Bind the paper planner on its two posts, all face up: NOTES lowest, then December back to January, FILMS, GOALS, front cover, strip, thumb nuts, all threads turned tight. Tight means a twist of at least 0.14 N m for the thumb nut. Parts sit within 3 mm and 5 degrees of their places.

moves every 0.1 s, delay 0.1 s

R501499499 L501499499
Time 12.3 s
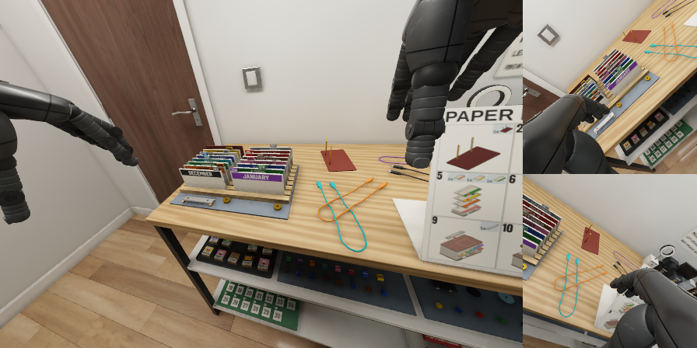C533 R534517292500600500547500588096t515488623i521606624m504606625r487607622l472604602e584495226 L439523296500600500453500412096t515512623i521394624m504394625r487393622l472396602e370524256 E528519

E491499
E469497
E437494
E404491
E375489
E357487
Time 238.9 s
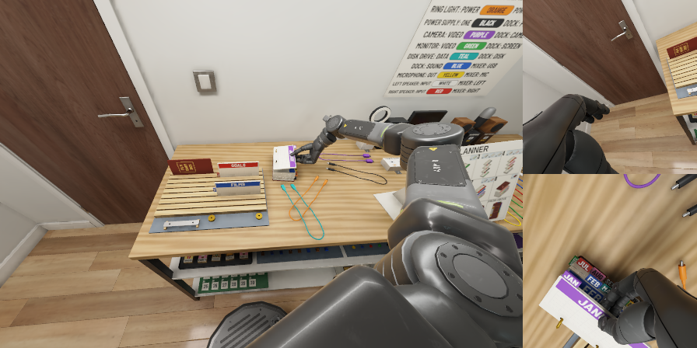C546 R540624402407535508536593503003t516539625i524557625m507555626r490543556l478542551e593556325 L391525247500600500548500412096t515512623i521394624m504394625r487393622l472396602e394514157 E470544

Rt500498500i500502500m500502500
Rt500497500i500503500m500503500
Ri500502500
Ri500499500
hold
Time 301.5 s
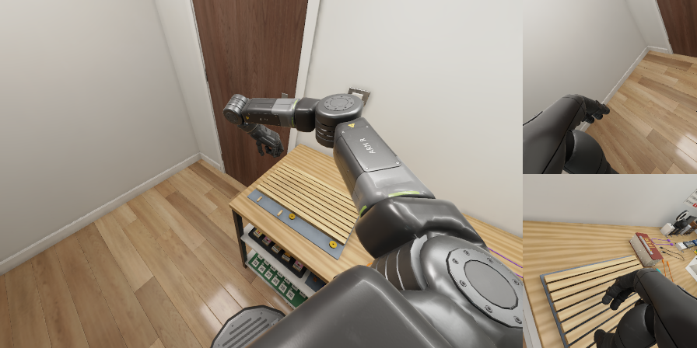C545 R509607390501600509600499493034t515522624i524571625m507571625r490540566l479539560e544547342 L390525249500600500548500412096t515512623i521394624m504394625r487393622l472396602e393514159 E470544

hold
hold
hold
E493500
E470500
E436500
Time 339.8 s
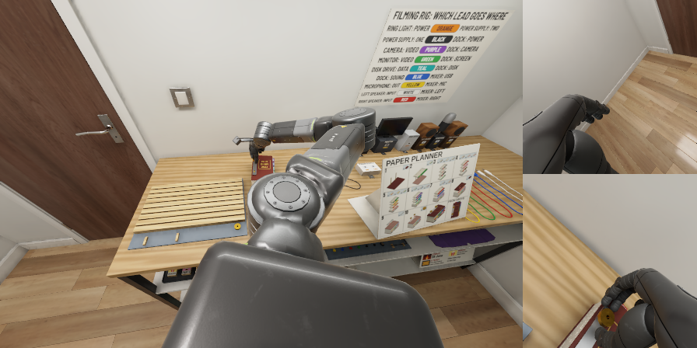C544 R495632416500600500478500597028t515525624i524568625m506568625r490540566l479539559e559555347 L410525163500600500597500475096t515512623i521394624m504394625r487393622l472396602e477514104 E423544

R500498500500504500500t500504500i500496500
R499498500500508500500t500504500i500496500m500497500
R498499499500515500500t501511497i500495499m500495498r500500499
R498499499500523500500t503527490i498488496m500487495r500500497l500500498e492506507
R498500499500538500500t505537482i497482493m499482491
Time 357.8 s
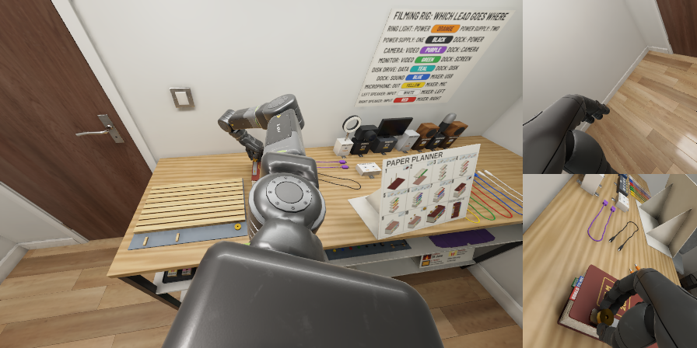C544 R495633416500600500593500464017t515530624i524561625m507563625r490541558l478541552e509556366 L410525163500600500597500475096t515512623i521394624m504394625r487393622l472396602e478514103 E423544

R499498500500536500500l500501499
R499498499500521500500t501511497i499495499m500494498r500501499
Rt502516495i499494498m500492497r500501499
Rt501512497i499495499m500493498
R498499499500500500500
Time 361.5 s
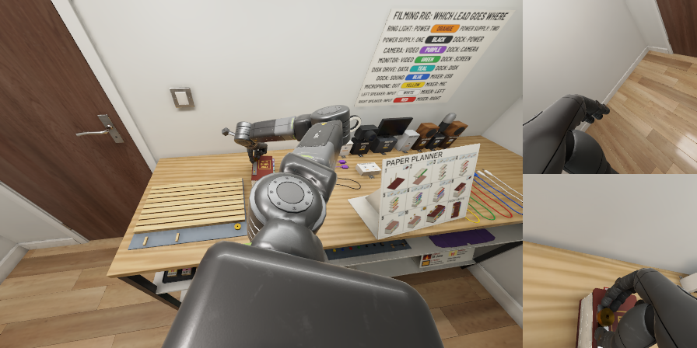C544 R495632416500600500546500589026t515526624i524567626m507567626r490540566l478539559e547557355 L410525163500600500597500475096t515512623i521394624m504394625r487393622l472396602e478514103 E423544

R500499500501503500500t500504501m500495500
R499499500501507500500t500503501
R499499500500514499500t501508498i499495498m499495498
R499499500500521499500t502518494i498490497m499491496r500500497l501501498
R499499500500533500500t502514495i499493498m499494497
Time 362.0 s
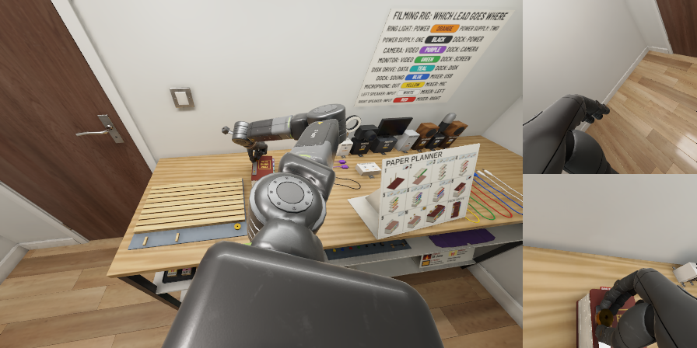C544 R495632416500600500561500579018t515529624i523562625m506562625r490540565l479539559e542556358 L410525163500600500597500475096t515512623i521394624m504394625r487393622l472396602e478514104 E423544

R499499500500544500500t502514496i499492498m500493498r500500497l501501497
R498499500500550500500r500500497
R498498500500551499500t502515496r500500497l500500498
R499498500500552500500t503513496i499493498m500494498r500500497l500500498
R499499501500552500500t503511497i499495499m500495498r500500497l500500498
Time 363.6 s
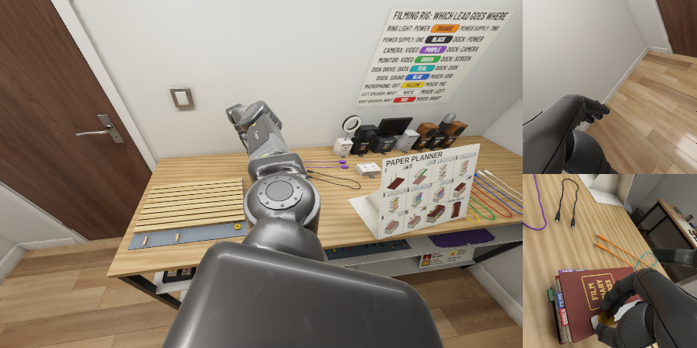C544 R495632416500600501568500427017t516531624i524561625m507564626r490541560l479540554e500560365 L410525163500600500597500475096t515512623i521394624m504394625r487393622l472396602e478514103 E423544

Rt500498500i500501500m501501500r499500500l499500500
Rt500497500i500502500m500502500
Rt500497500i500503500m500503500
Rt500497500i500503500m500503500l501500500
Ri500504500m500503500l501500500
Rt500499500i500502500
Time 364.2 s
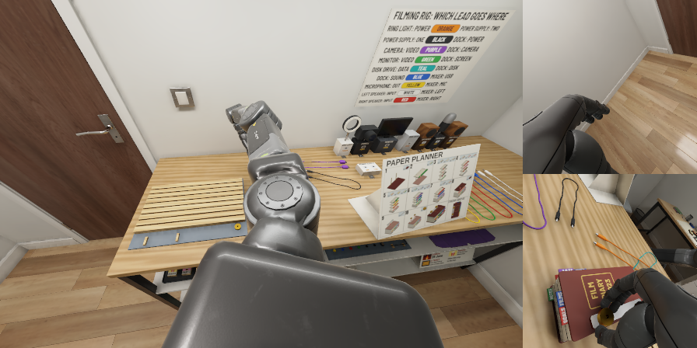C544 R495632416500600500568500427025t516527624i524565625m507567626r490541560l478540554e500560365 L410525163500600500597500475096t515512623i521394624m504394625r487393622l472396602e478514103 E423544

Rt500499500i500504500r500500502l500500502
Ri500502500r500499504l501499503
R499498500500496500500m500500499r500499505l501498503
R499496500500485499500r501499503l501499503
R499494499500472499500t499499501r500500502
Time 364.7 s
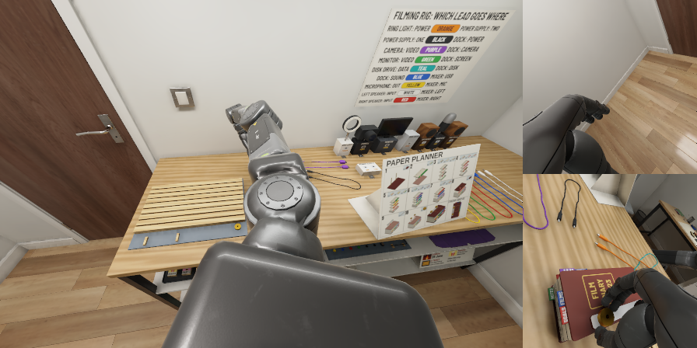C544 R496632416500600500574500433028t516526624i524569625m507569625r490540564l479538558e502558365 L410525163500600500597500475096t515512623i521394624m504394625r487393622l472396602e478514103 E423544

R499494498500459500500r500500502
R499495498500450500500l500500501
R499495499500446500500
R499496499500444500500
R498498499500445500500
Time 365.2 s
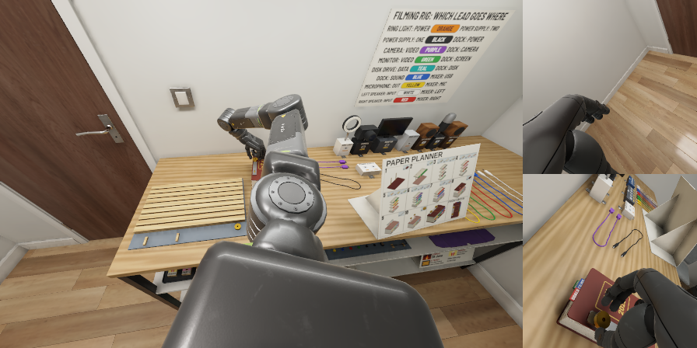C544 R496630416500600500599500512029t515525625i524569625m507569625r490540566l478539559e525555364 L410525163500600500597500475096t515512623i521394624m504394625r487393622l472396602e478514103 E423544

R498500499500445500500e548509485
R498502499500444500500
R498504498500448500500
R500505499501458500500e535504483
R500505499501471500500e523504488
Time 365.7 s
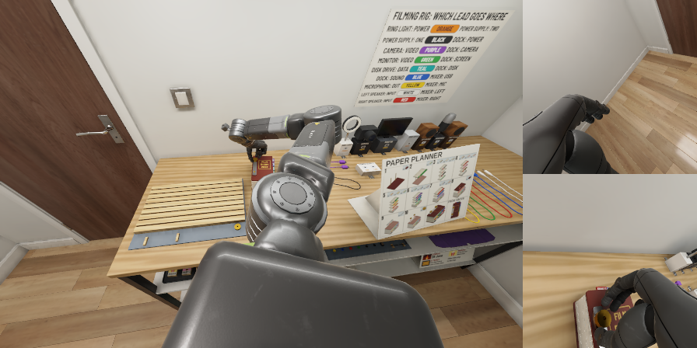C544 R495632416500600500552500585029t515525625i524569625m507569625r490540566l478539559e546558356 L410526163500600500597500475096t515512623i521394624m504394625r487393622l472396602e478514103 E423544

R499503499500486500500e512503493
hold
hold
hold
Rt500503500i500499500m500499500
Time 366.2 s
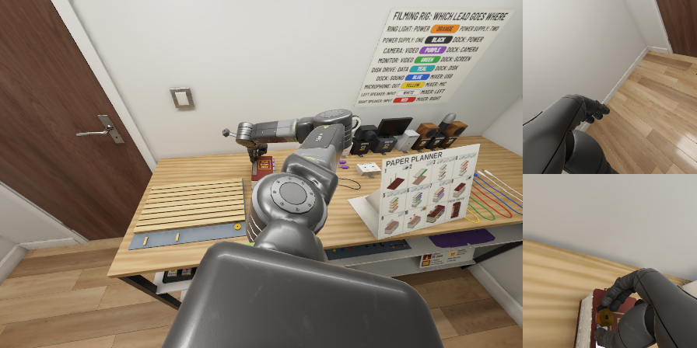C544 R495633416500600500541500591029t515525625i524569625m507569625r490540566l478539559e549559354 L410526163500600500597500475096t515512623i521394624m504394625r487393622l472396602e478514103 E423544

R500499500501501500500t500506500i500495500m500495500
R499499500501505500500
R499499500500509500500i500495500m500495500
R498499500500516500500t501505498i499499499m499500499
R498499500500523500500t501511497i499497499m499498499r500500497l501501498
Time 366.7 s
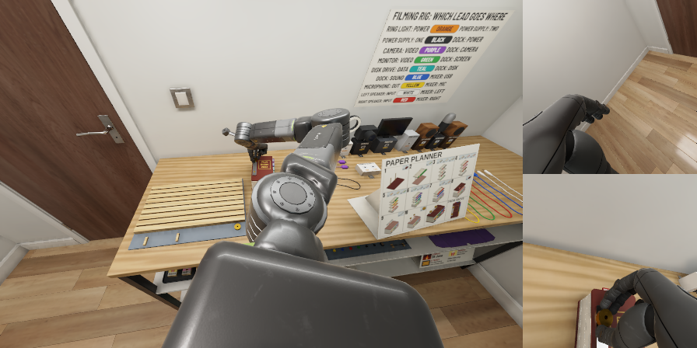C544 R495633416500600500552500585020t514529625i524563625m507563625r490540566l478539559e546558356 L410526163500600500597500475096t515512623i521394624m504394625r487393622l472396602e478514104 E423544

R498500500500535500500t502512496
R499499501500546500500t503516495i499494498m500495498r500500497l501501497
R499499501500553500500t504524491i499490496m500492496r500500497l501500497
R499498502500554500500t505525491i498489496m500491496r500500497
R500498501500554500500t505526490i498488496m500490496r500500497l500500498
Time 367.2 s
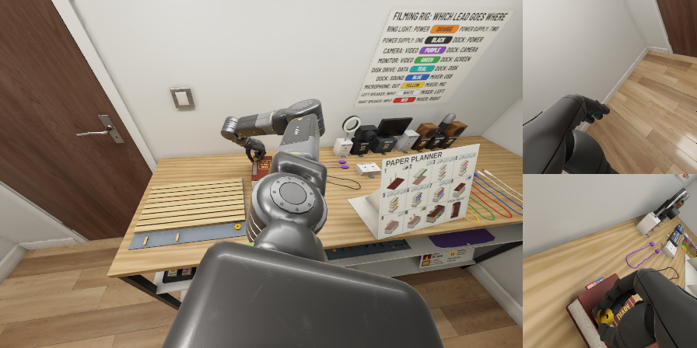C544 R495633416499600500597501525016t512532624i524562624m506563624r490540562l479539555e527555364 L410526163500600500597500475096t515512623i521394624m504394625r487393622l472396602e478514103 E423544

R500498501500554500500t507527489i498488496m499489496r500500497l500500498
R500498500499555500500t506526490m499490496l500500498
R500498500499553499500t506524491i498489497r500501497l500501498
R500498500500545499500t505522492m500492497l500501498
R499498500501534500500t505520493i499491497m500494497
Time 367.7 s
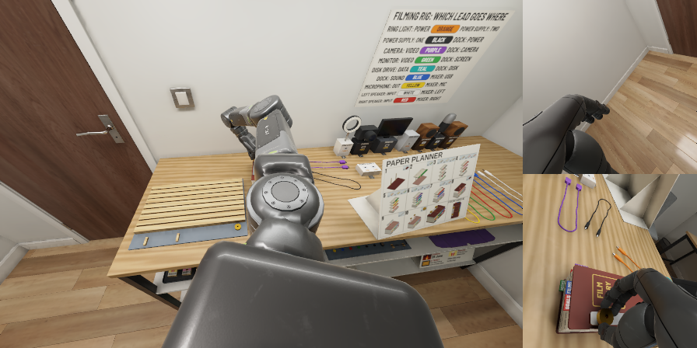C544 R495633416500600500579500439016t513532624i523563625m505562624r490541558l479540552e504557366 L410526163500600500597500475096t515512623i521394624m504394625r487393622l472396602e478514103 E423544

R499498500501519501500t505518494i499491497m500495498r500501499l500501499
R499498500500508500500t504515495i499492497
R500498499t504514496i499492498m500495498r500501499l500501499
R500499499500500500500r499501499
hold
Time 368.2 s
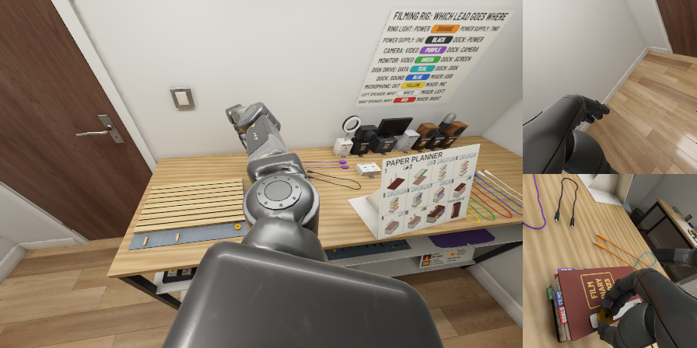C544 R495633416500600500568500427017t514532624i524563625m506563624r490542556l478542551e500560365 L410526163500600500597500475096t515512623i521394624m504394625r487393622l472396602e478514103 E423544

hold
Rt502508498i499496499m500497499
R500498500t500501500i499500500m500500501r501500500
Rt500499500i500501500m500501500
Rt500499500i500502500m500502500
R499499500t501498500i501502500m500502500
Rt501498500i500503500m500503500
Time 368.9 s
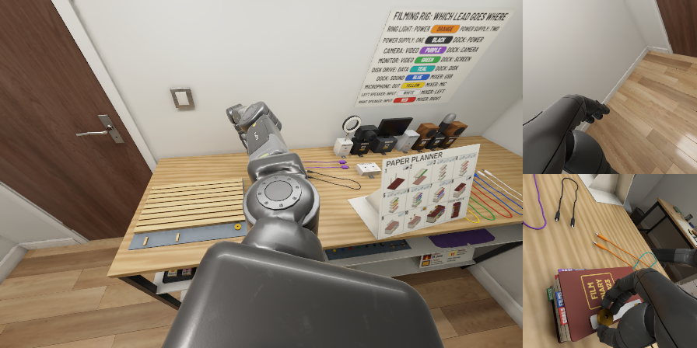C544 R496633417500600500568501427021t513529624i524565625m506565625r491542556l478542551e500560365 L410526163500600500597500475096t515512623i521394624m504394625r487393622l472396602e478514103 E423544

Rt501497500m500503500
Rt500497500r500499502l500499501
Rt501497500i500501500r500497503l500499503
Ri500501500r499498506l500499503
R499498499500494500500t501499500m501501501l501499506
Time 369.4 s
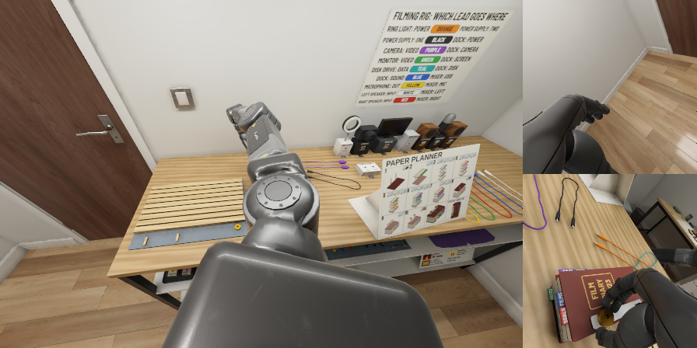C544 R495633417500600500568501427028t514525624i524568625m506568625r490540559l478541553e500560365 L410526163500600500597500475096t515512623i521394624m504394625r487393622l472396602e478514103 E423544

R499496499500483500500i500501500r500500503l500500504
R499494499500469499500r500500502l500500503
R499494499500457499500r500500502l500500502
R499494499500450500500r500500502
R499495499500447500500r500500502
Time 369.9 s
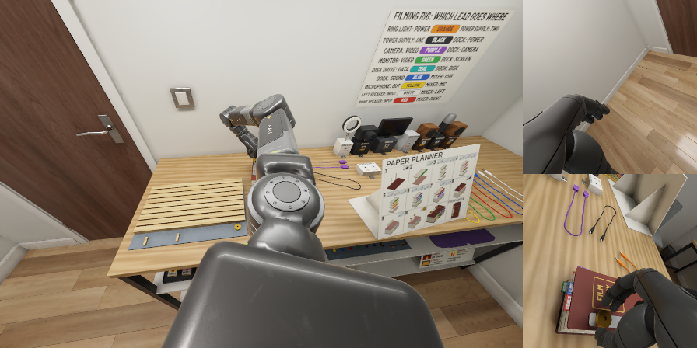C544 R496631417500600500597500475029t515525624i524569625m507569626r490540564l478540558e515554365 L410526163500600500597500475096t515512623i521394624m504394625r487393622l472396602e478514103 E423544

R498496499501447500500r500500502l501500501
R498498499501447500500e547508488
R498501499500448500500l500499501
R498504498500447500500l500499501
R499504499501453500500e539506484
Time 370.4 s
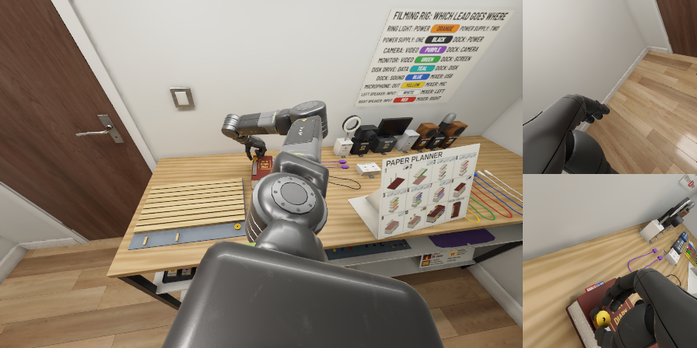C544 R495631417500600500577500563029t515525624i524569625m507569626r490540566l478539559e538557360 L410525163500600500597500475096t515512623i521394624m504394625r487393622l472396602e478514103 E423544

R500505499501463500500e532505485
R499504499500477500500
hold
hold
hold
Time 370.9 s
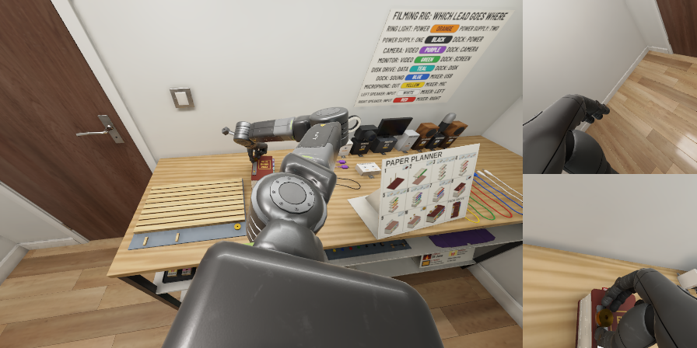C544 R495632416500600500549500587029t515525624i524569625m507569626r490540566l478539560e546558355 L410525163500600500597500475096t515512623i521394624m504394625r487393622l472396602e478514103 E423544

hold
hold
hold
hold
R500499500
hold
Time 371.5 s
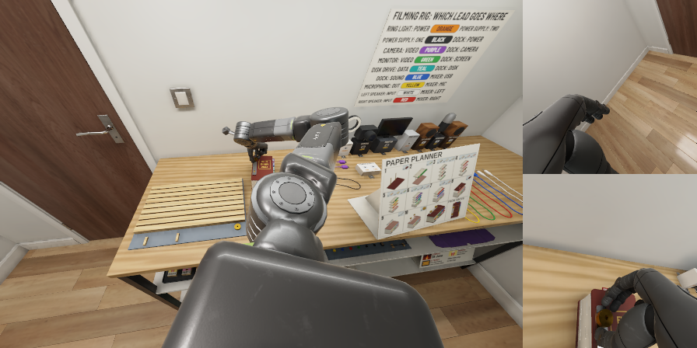C544 R495632416500600500550500587029t515525624i524569625m507569626r490540566l478539560e547558355 L410525163500600500597500475096t515512623i521394624m504394625r487393622l472396602e478514103 E423544

hold
hold
R498499499501499499500t500505500i500495500m500494500
R497499498
R497499498500503500500t500505500i500495500
R498499499500508500500t501505499m500497499
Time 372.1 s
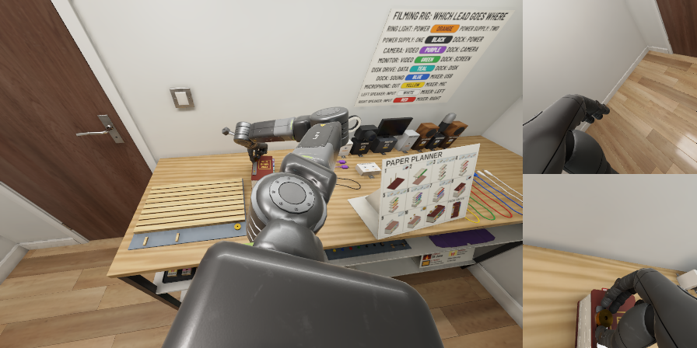C544 R495632416500600501549499587021t515528624i524565625m507564626r490540566l478539560e546558356 L410525163500600500597500475096t515512623i521394624m504394625r487393622l472396602e478514103 E423544

R498499500500515500500t501512496i499495498m499494497r500501498l501500498
R498499500500523500500r500500497
R498499500500534500500t502510497l501500497
R499498500500544500500t502512497i499495499m500494498r500500497l501500497
R499498500500550500500t503517495i499493498m500492497r500500497
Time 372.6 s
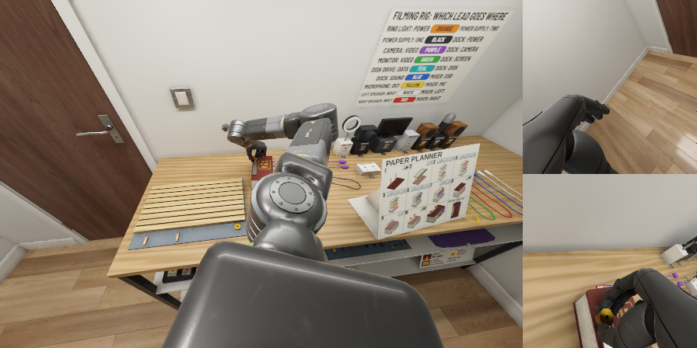C544 R495633416500600501580500560017t514531623i524563624m506563625r490540563l479539557e534556361 L410525163500600500597500475096t515512623i521394624m504394625r487393622l472396602e478514103 E423544

R499498500500551500500t503521493i498491497m500490496r500500497l500500498
R499498500500551499500i498490497r500500497l500500498
R499498500500551499500t504522492i498489497m500488495l500500498
R499498500500550500500t503521493i499490497m500489496r500501497l500501498
R499498500500549500500t503519494i499491497m500490496l500501498
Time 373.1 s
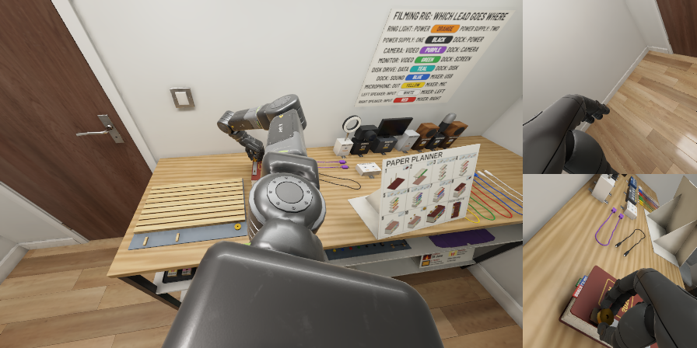C544 R495633416501600501597500476016t514532624i524562625m506563625r490540559l479539554e512555366 L410525163500600500597500475096t515512623i521394624m504394625r487393622l472396602e478514103 E423544

R499498500500542501500t503516495i499492498m500491497
R499498500500533500500t503513496i498494498m500493497r500501499l500501499
R499498499500519500500t502510497i498496499m500494498l500501499
Rt502507498i499497499m500495498r499501499
Rt501504499i499497499m500497499r499501499l500501499
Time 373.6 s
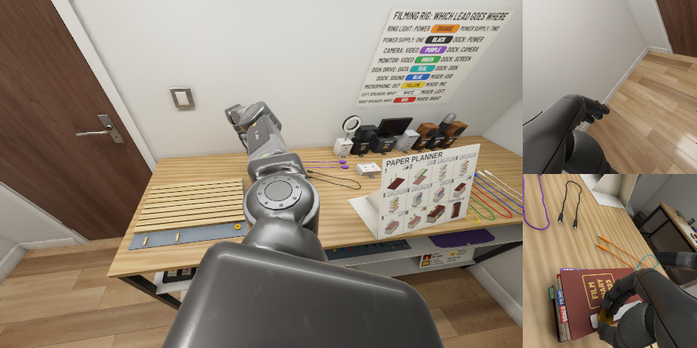C544 R495633416500600500568500427017t515532624i524563625m506563625r490541557l478541552e500560365 L410525163500600500597500475096t515512623i521394624m504394625r487393622l472396602e478514103 E423544

Rt501503499r499501500l500501500
Rt501504499r500501501l500500501
R498498500t501506499m500496499
Rt501505499m500497499
Rt500502500i500499500m500499500r500500499l500500499
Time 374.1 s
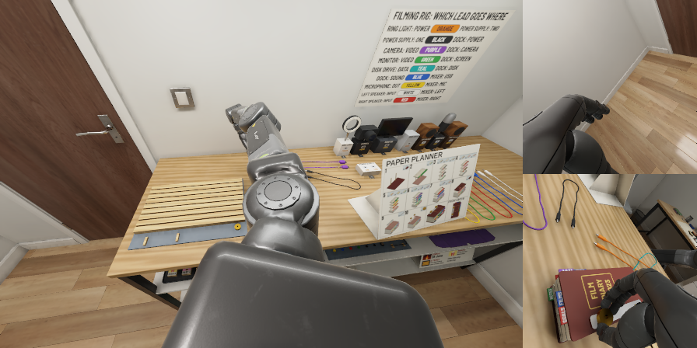C544 R495632417500600500569500427018t515531624i524564625m507564626r490542557l478541552e499561365 L410525163500600500597500475096t515512623i521394624m504394625r487393622l472396602e478514103 E423544

Rt500499500i500501500m500500499
Rt500498500m500501500
Rt500497500i500502500m500502500
Rt500497500i500502500m500502500
R499499499t500494500i500505500m500506500r500499502l501500501
Ri500505500m500506499r500497503l501498503
Rt500496500r500499506l501498505
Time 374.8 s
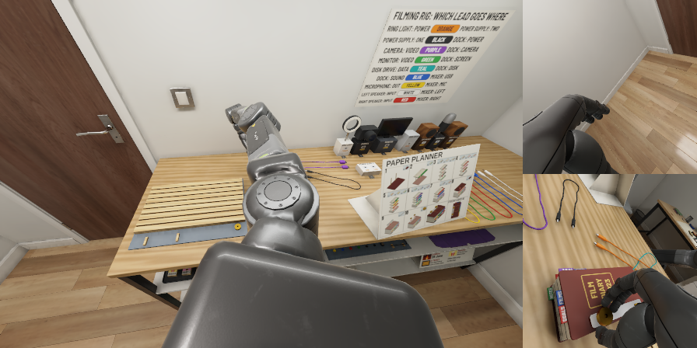C544 R495632417500600500569500427031t515525624i524570625m507570626r490541558l478541552e500560365 L410525163500600500597500475096t515512623i521394624m504394625r487393622l472396602e478514103 E423544

Rm500501500r500499504l500499503
Rr500500503l500500502
Rt501499500r500500502l500500502
R499497499r500500502
R499490499r500500502
R499482497r500500502l501500502
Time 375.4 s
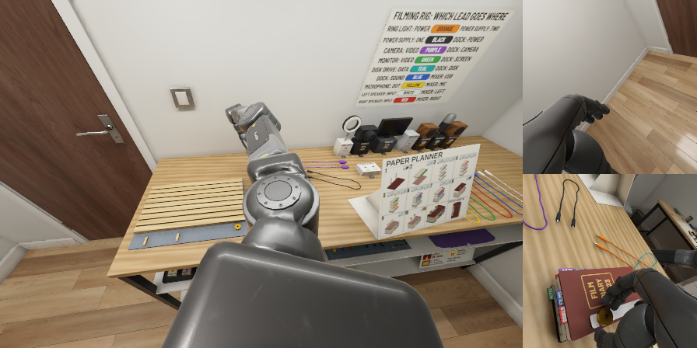C544 R495632416500600500569500427034t515523624i524572626m507571626r490540564l478539557e501560365 L410525163500600500597500475096t515512623i521394624m504394625r487393622l472396602e478514103 E423544

R497480488500497500500r500500502
R496484477500494500500
R494486470500492500500l500500501
R492490462500490500500
R490494454500488500500
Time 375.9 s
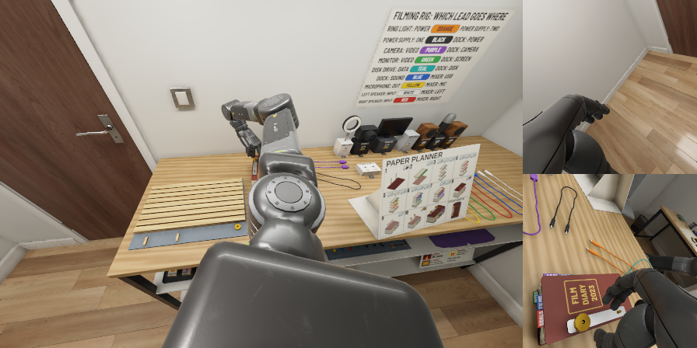C544 R493624408500600501575500433034t515522624i524572626m507571626r490540566l479539559e519554365 L410525163500600500597500475096t515512623i521394624m504394625r487393622l472396602e478514103 E423544

R489497446500486500500
R488499440499484500500e527505493
R487500435499483499500e519505494
R487500432499482499500e511505496
R487501433498482500500e503502499
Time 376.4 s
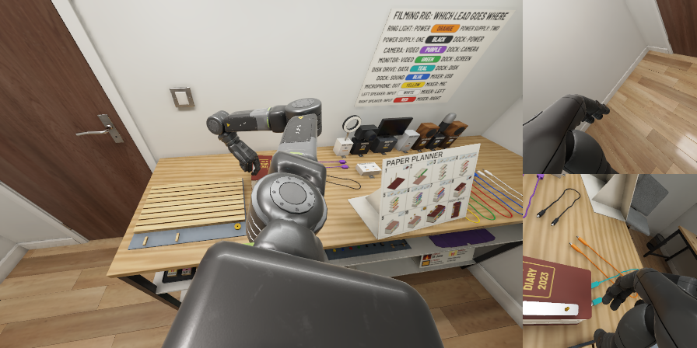C544 R487623379500600502590501456034t515522624i524572626m507571626r490540566l479539559e532556362 L410525163500600500597500475096t515512623i521394624m504394625r487393622l472396602e478514103 E423544

R487504436498483500500
R488508442498485499500
R490514451498487499500
R492520459498489499500
R494524468499491499500
